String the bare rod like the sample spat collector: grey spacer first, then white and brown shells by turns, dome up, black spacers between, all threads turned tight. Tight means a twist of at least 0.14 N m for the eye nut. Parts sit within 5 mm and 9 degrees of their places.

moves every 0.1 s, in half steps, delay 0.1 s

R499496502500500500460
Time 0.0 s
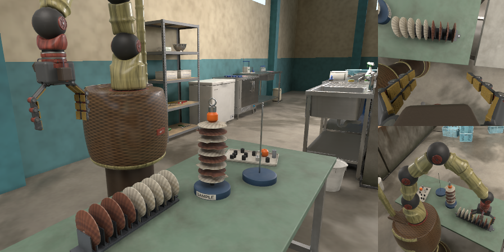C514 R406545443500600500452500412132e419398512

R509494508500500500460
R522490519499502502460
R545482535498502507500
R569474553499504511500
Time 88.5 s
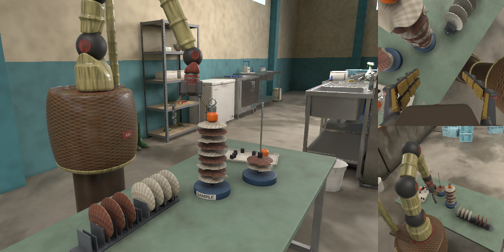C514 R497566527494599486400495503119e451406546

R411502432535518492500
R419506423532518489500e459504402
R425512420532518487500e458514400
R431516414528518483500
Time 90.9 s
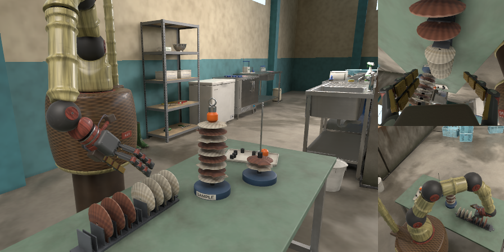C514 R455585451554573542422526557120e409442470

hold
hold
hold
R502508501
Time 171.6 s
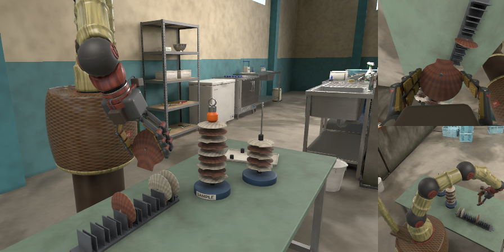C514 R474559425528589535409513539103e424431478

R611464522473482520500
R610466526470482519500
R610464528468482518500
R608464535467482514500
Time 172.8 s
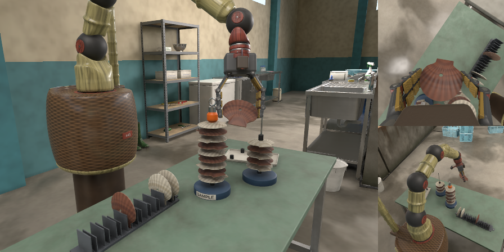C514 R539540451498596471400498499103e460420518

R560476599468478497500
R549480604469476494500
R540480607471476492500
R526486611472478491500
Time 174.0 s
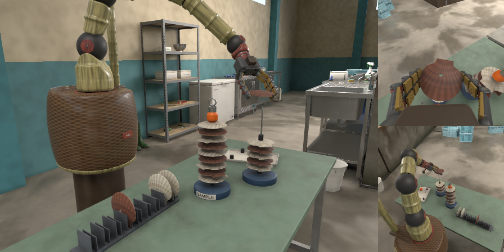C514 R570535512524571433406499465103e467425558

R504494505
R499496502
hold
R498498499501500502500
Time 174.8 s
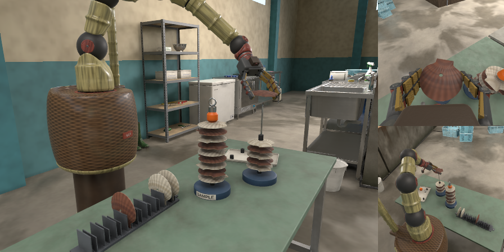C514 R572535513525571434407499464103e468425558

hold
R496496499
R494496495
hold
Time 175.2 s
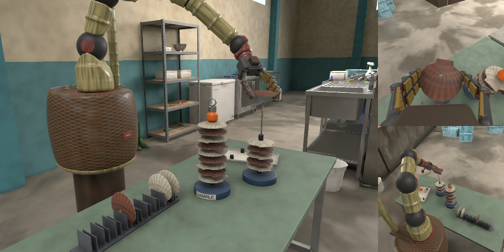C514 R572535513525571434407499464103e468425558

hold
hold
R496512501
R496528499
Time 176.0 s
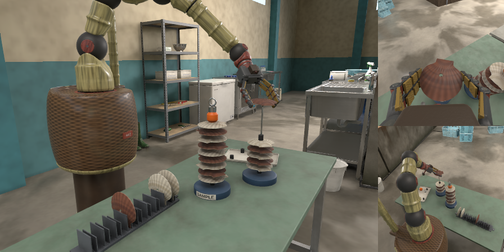C514 R572544513525571434407499464103e471430558

hold
hold
R496496499
hold
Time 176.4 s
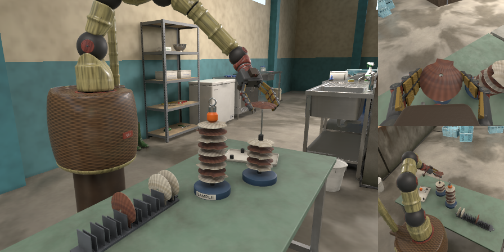C514 R572546513525571434407499464103e471432558

R498498499
hold
hold
R498496501
hold
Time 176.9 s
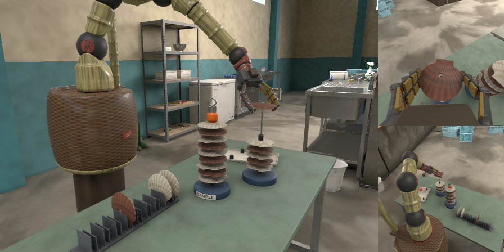C514 R572547513525571434407499464103e472432558

R498496499
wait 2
R498508499
R496524499
R496552499
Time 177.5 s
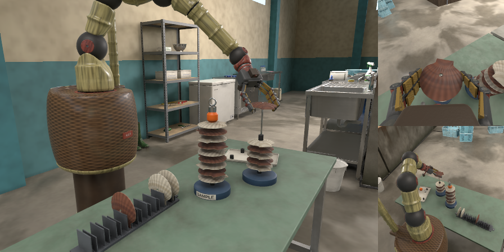C514 R572547513525571434407499464103e472432558

R498572501
R496590499
R496590501
R496578499
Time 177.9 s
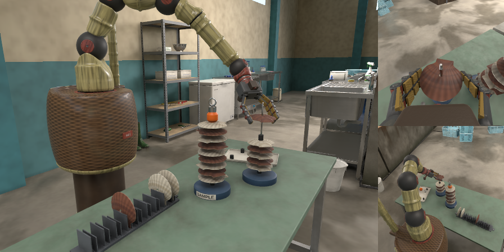C514 R572562513524571433407499464103e477442558

R496564499
R496542499
R494526500502500499514
R496508501
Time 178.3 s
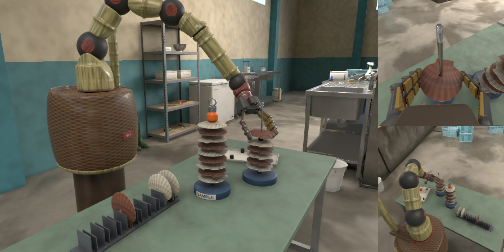C514 R572576513524571433407499464103e480452558

hold
hold
R498496499
hold
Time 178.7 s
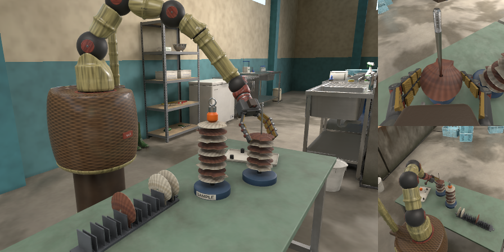C514 R572578513525571434407499464108e481453558

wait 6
R496496499
hold
hold
hold
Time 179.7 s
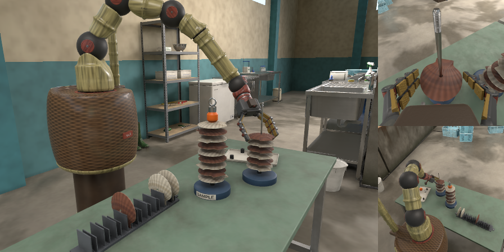C514 R572578513525571434407499464118e481453558

R491488513
R486478529
R476460555
R469450573
R464456592499504498500
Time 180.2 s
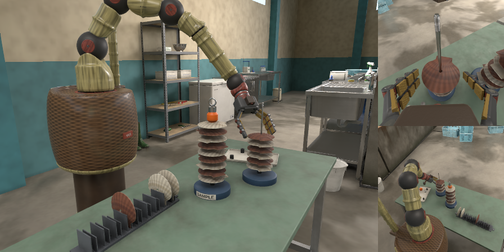C514 R570574518525571434407499464117e478449561

R463476596498510501460
R468514597501518502460
R473546593501524502460
R474566589500526500500
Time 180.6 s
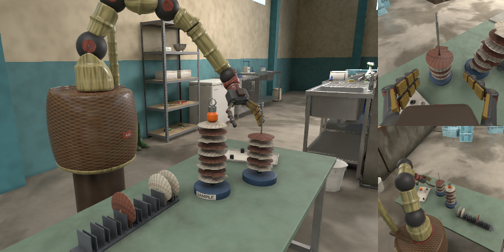C514 R562571540519571432404499472117e477449574

R476568588500526500460
R473566587500528500460
R471566588500528500460
R473566585502526499460
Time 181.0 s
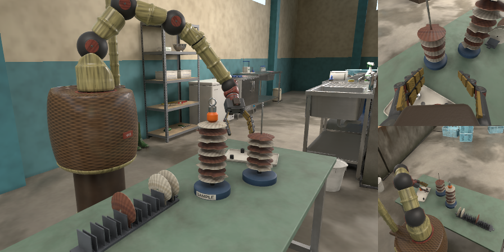C514 R558584556507570429401499489091e481461583

R475560580502524499460
R482544559502518499460
R486530537502512499467
R492512517
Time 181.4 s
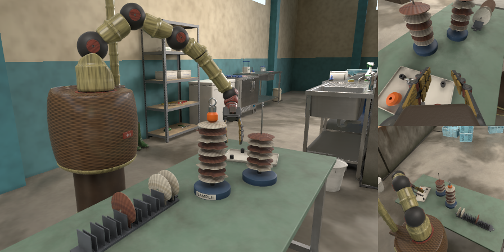C514 R553597572495570429400499506054e485476593

hold
hold
hold
hold
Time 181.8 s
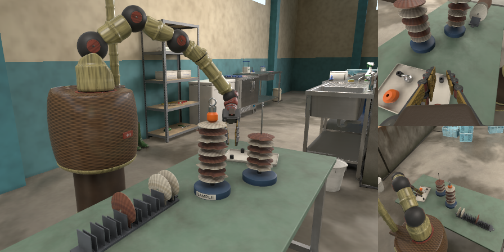C514 R553599574494571430400499508030e485478594

R498512494
R497530488
R495554483
R496562485
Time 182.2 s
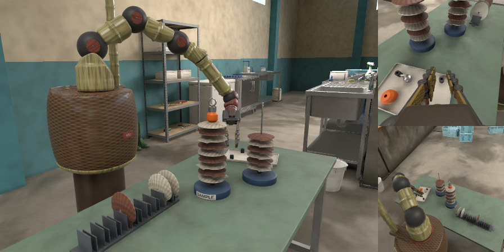C514 R553602573493571430400499508030e485481593

R495556491
R495536497499500498500
R498514501
hold
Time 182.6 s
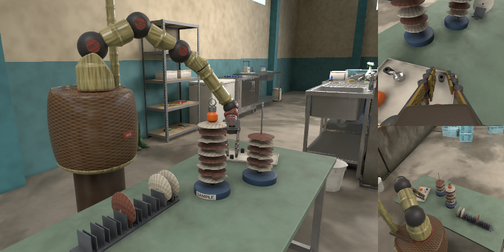C514 R552614571493571429400499509030e487491593

hold
R495496497500500500479
hold
R498496499
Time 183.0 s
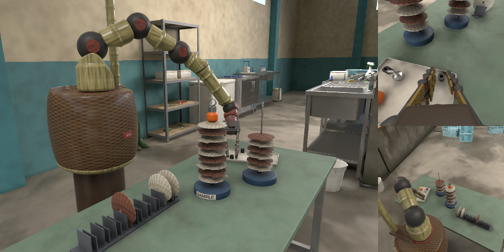C514 R552615571493570429400499509030e486491593

hold
hold
hold
hold
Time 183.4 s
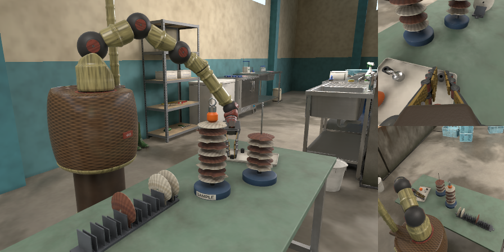C514 R552615571493570429400499509020e487492593

hold
hold
hold
R498478499
R498458499
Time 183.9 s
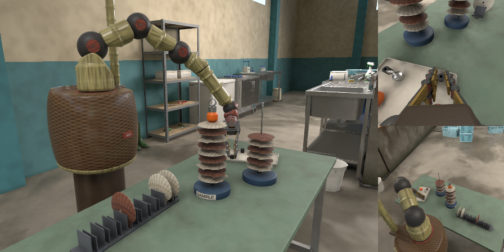C514 R552615571493570429400499509019e487492593

R499424496500498500500
R500402492500498500500
R506388477500494500500
R509388460500490500500
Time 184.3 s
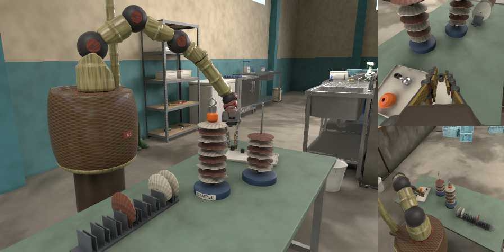C514 R553599570495571429400500507019e485479592

R515390446500486500500
R516394439498484501500
R518396439499482502500
R518398439498482501500
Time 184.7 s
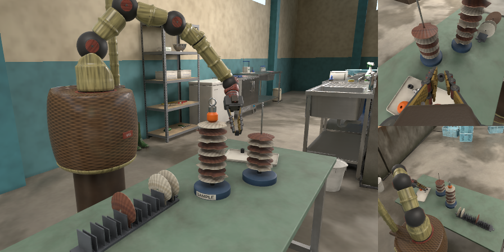C514 R557576558504571429400499494019e480455584

R518398439500484500500
R517398437500484500500
R517396437498482501500
R518398439498482501500
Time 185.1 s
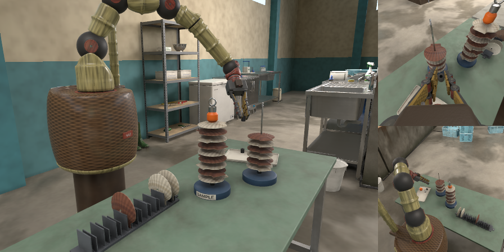C514 R561558547511571431401500483019e475442577

R518398439500482500500
R517398437500482500500
R518406432500484500500
R520420425498486501500
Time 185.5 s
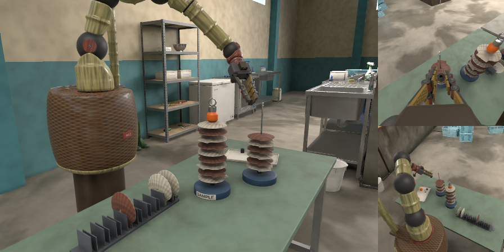C514 R565538534520571433405499470019e467427569

R523450420498490501500
R523478422499494498500
R518498439
R509502460499498498500
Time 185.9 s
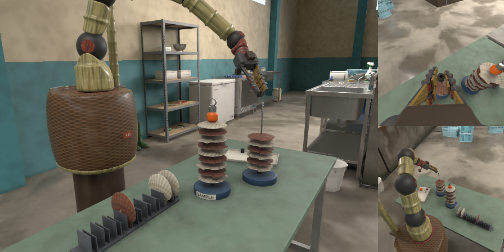C514 R571530517525571434407499465019e465422560

R501502481
R498498492
hold
hold
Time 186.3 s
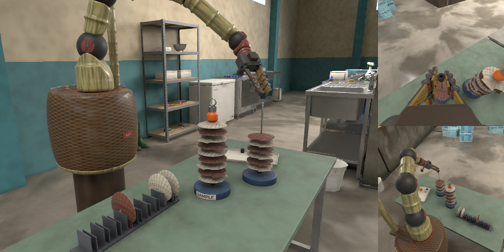C514 R571530514525571434407499464019e466423558

R497498497
hold
hold
hold
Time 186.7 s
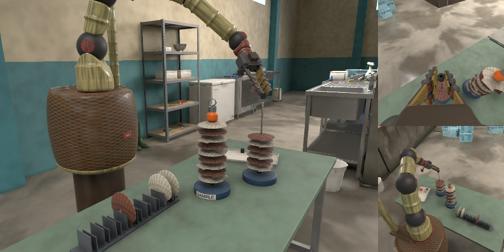C514 R571531514525571434407499464019e466423558

R494506500
R496516499
R496522499
R498518499
hold
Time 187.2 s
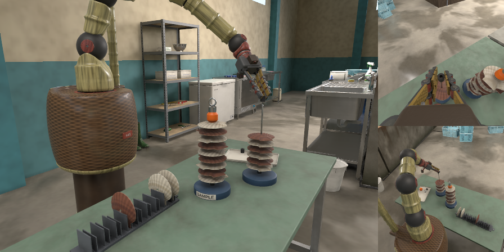C514 R571534514525571434407499464019e467425558

hold
hold
hold
R498510499
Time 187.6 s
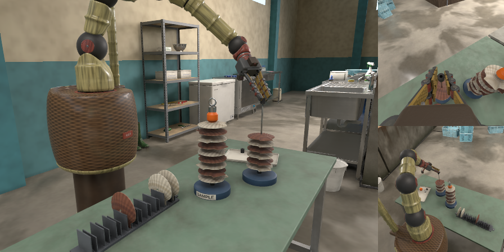C514 R571535514525571434407499464019e467425558

R498526499
R498552499
R498572501
R496588499
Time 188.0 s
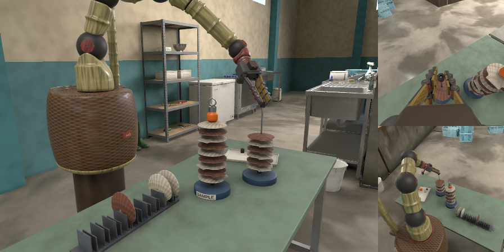C514 R571541514525571434407499464019e469429558

R496590499
R494578500
R494562500
R496540499
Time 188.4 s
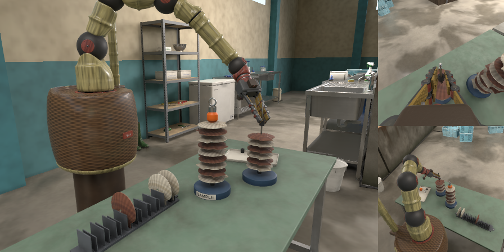C514 R571559514525571434407499464019e475440558

R496526499500500500511
R496512499
hold
hold
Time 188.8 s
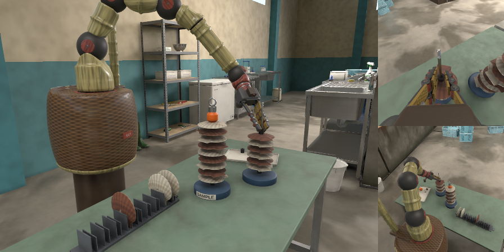C514 R571566514525570433407499464019e477445559

hold
hold
hold
hold
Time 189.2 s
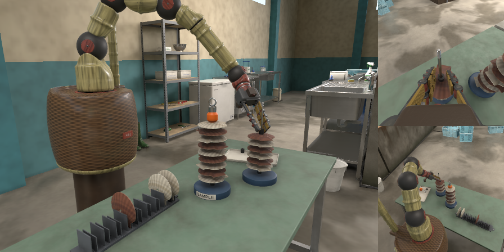C514 R571566514525571434407499464030e477445558

R493488512
R486480529
R474464555502500499500
R459458572504502501540
R438464572509508504540
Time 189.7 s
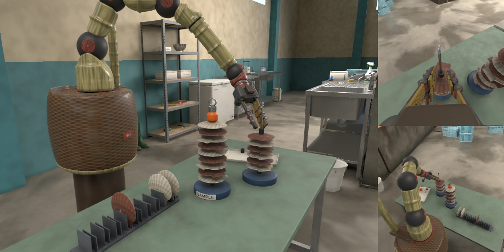C514 R568562522525571434407499464030e472439563

R413484561517514508540
R398502544524518512540
R391512532529522512540
R386516523533522513540
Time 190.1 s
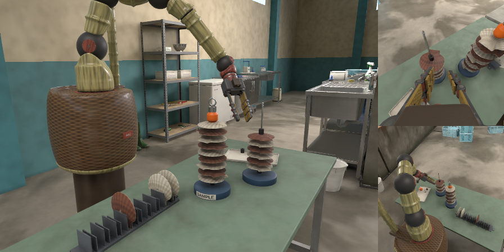C514 R553560533517578440404499471043e467431565

R385518519534522511540
R386518515534522509540
R386518510535522506540
R390518501537520504540
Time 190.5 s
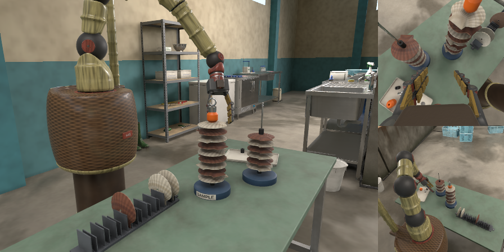C514 R531564537504590457401497484079e458422561

R393518491536520502533
R397520482535520500500
R401520475537520498500
R405522465536518496500e467484437
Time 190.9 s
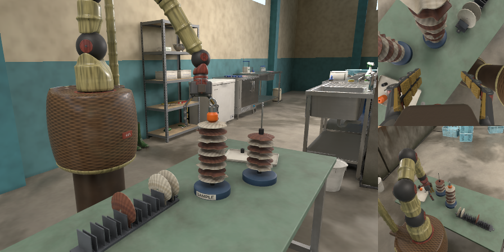C514 R507569535498599483400498499118e448414550

R408520456536518494500e466496433
R415520445535518492500e462504428
R422520439534518488500
R430520431532518487500
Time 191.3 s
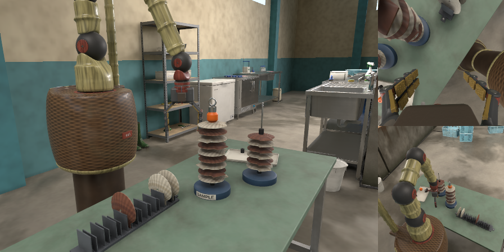C514 R491573527502600506400501509120e441413540

R436518425529518485500
R447518418528520483500
R453520410527520480500
R459520402525520478500
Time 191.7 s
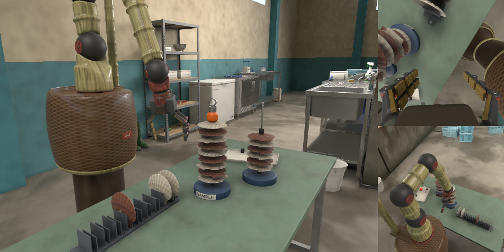C514 R479577511515595527403508524120e431419524

R464518398521520479500
R469516394519522480500
R477516392519524478500
R482514395516524477500
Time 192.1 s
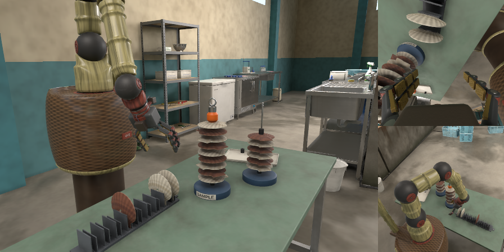C514 R471582490534586539410517540120e423431506

R486512402512522478500
R490508424508518485500
R493506454505512490500
R499500482
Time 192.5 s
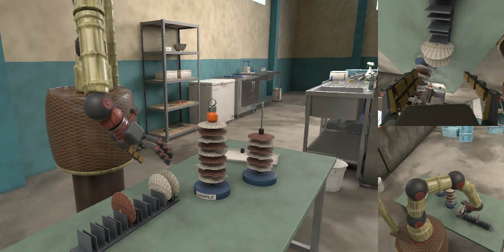C514 R468585470552575542420524555121e415443491

hold
R501496502
hold
hold
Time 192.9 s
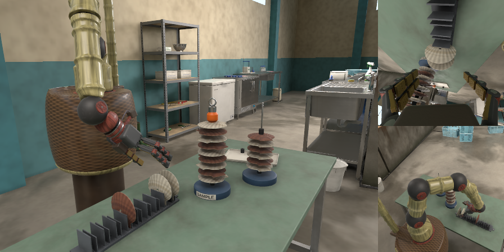C514 R468585467554573541422526557120e415444489

hold
hold
R502498506
hold
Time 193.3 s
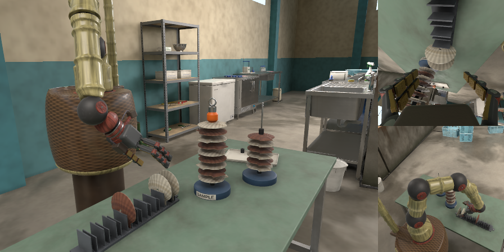C514 R468585467554573541422526557120e414444489

R502496506
hold
hold
R500510500
